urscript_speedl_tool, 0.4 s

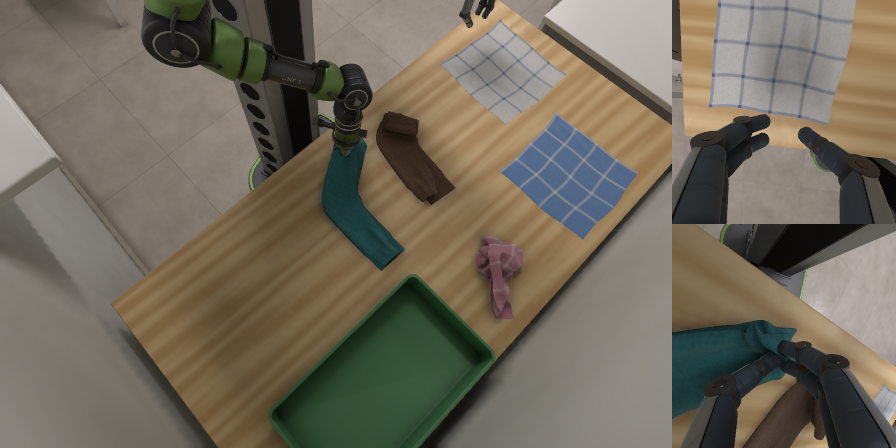R 42 935 568, 8 91 40, 19 -41 89, 0, tips 0 -10 144, 12 2 146, -12 2 147. L 379 846 884, 19 98 -9, -73 8 -68, 30, tips 0 24 145, 12 -23 146, -12 -23 146. Base. Camera 1750, 1 94 33, 100 -1 0

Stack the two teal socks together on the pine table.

speedl(in_tool([-0.001, -0.002, -0.019, -0.52, -0.01, 0.01]), a=5) # right
rq_move(255) # right
set_thumb([0.000, 0.000, 0.000]) # right
set_index([0.000, 0.000, 0.000]) # right
set_middle([0.000, 0.000, 0.000]) # right
speedl(in_tool([-0.001, 0.000, 0.000, 0.00, 0.00, 0.00]), a=5) # left
rq_move(194) # left
set_thumb([0.000, 0.000, 0.000]) # left
set_index([0.000, 0.000, 0.000]) # left
set_middle([0.000, 0.000, 0.000]) # left
set_base([0.000, 0.000, 0.000])
